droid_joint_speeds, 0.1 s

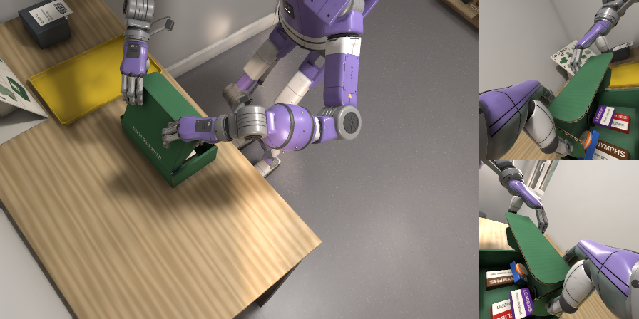R joints 109 36 -89 97 66 -32 26, 592 19 179, 16 29 -94, 67 67 32, 58, tips 15 10 124, 21 83 125, 4 83 125, -12 83 122. L joints 63 46 -20 100 75 -62 -15, 581 200 178, 19 -27 -94, -74 59 -32, 60, tips 14 -8 124, 21 -83 125, 4 -82 125, -13 -83 122. Torso joints 407. Base. Camera 954 707 1201, -39 -32 -87, -78 61 13

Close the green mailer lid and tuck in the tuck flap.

[0.00, 0.00, 0.00, 0.00, 0.00, 0.00, 0.00, 0.42, 0.000, 0.000, 0.000, 0.000, 0.000, 0.000, 0.000, 0.000, 0.000, 0.000, 0.000, 0.000, 0.00, 0.00, 0.00, 0.00, 0.00, 0.00, 0.00, 0.38, 0.000, 0.000, 0.000, 0.000, 0.000, 0.000, 0.000, 0.000, 0.000, 0.000, 0.000, 0.000, 0.000, 0.000, 0.000, 0.00]
